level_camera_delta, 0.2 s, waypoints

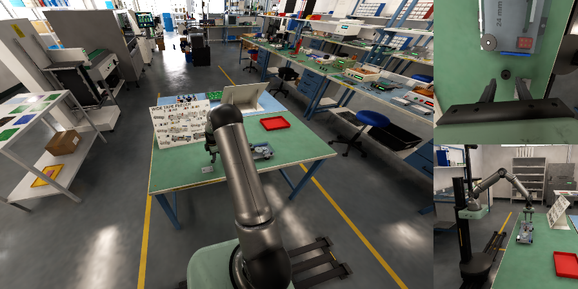R -27 706 620, 0 100 0, 39 0 -92, 42. Base. Camera 1566, 0 70 72, 100 0 0

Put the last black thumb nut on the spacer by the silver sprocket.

R500521500500490500500 B500500500
